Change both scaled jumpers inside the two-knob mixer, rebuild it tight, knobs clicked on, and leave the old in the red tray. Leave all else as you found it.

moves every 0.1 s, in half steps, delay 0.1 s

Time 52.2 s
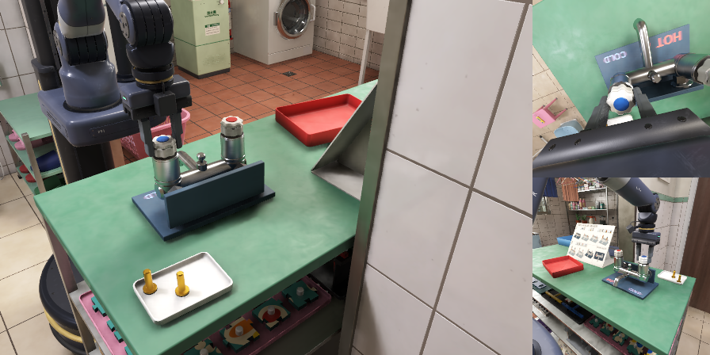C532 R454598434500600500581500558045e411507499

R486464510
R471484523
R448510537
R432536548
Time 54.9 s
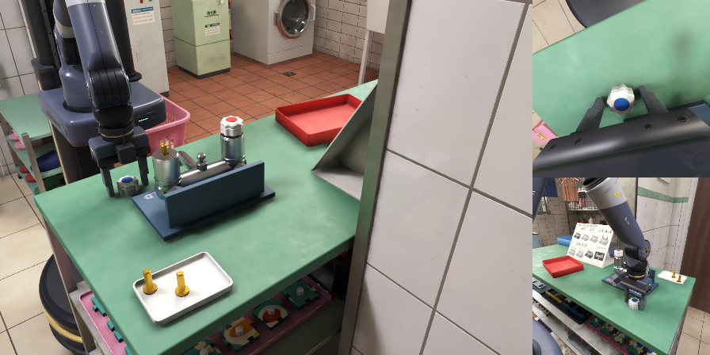C532 R427636454500600500581500558066e406507495

R502444499
R509420495
R521408486
R536406473
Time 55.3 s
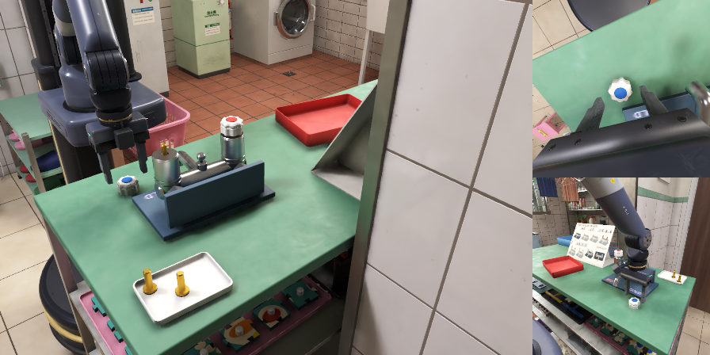C532 R428625454500600500581500558066e403502502

R549412466
R555416460
R560422454
R564428453
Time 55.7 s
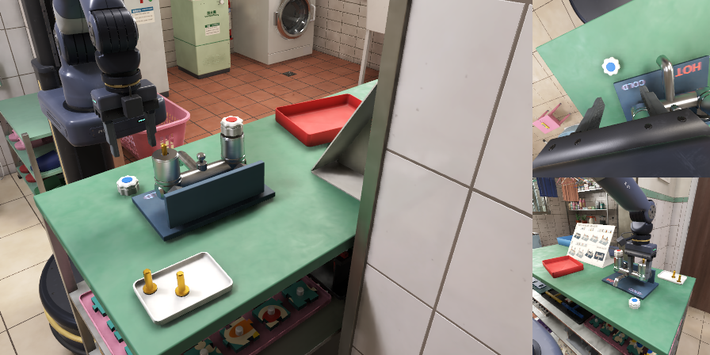C532 R437606446500600500581500558066e403499507

R564442453
R557460459
R540482470
R522500483
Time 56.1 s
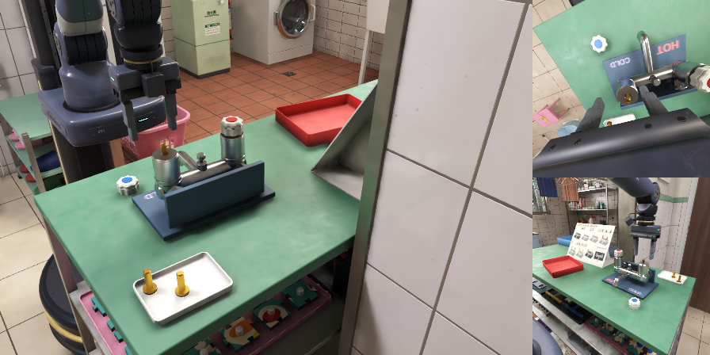C532 R451593437499600500581500558066e408503502

R509510493499500498500
R502508499
R498504501
hold
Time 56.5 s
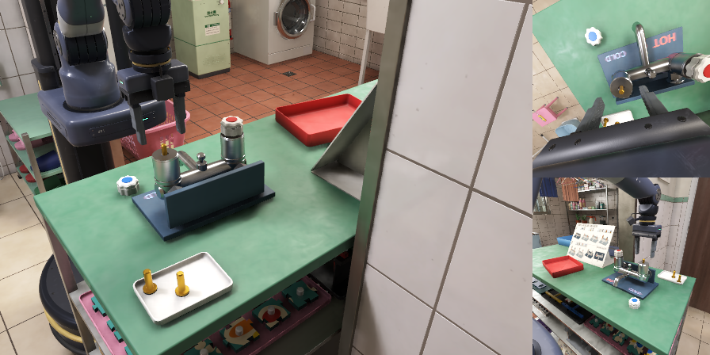C532 R454594434500600500581500558066e410505500

hold
hold
R499516502
R499536502
